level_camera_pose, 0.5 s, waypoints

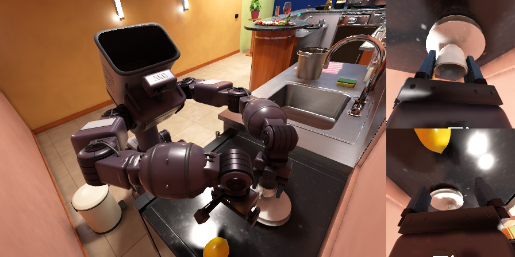R 71 475 273, 4 100 5, -71 -1 71, 94. L 188 491 354, -11 98 -18, 86 0 -50, 59. Camera 570, -5 58 82, 100 9 0
R518619318504600505429499571094 L547623338489598482586500450059

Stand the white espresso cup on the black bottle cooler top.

L545622365490598482586500450049
